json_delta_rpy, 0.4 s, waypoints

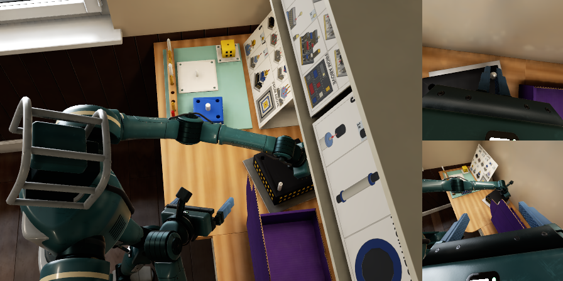R 364 -61 516, 46 69 -56, 89 -32 33, 110. L 736 192 113, 59 -3 -81, -6 -100 -1, 12. Base. Camera 357 -547 1623, 2 51 -86, 100 -7 -1

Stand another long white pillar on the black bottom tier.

{"right": {"position": {"x": 0.0, "y": 0.1, "z": 0.1}}, "left": {"position": {"x": 0.1, "y": -0.2, "z": -5.7}, "rotation": {"roll": 0.1, "pitch": -0.1, "yaw": 0.0}, "grip": 0.07}, "base": {"forward": -0.1, "left": 0.1, "turn_left": 0.0}}
